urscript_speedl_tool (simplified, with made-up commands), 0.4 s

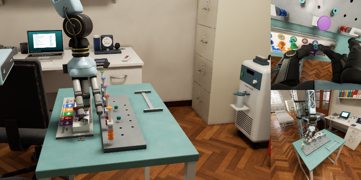R -188 385 926, 2 100 -8, 34 -8 -94, 10, tips 0 -18 176, 30 108 169, 0 15 178, -30 108 169. Camera 466, 0 34 94, 100 1 0

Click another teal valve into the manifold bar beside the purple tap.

speedl(in_tool([-0.005, -0.002, 0.022, -0.02, 0.01, 0.00]), a=5)
rq_move(255)
set_thumb([0.000, 0.000, 0.000])
set_index([0.000, 0.000, 0.000])
set_middle([0.000, 0.000, 0.000])
set_ring([0.000, 0.000, 0.000])
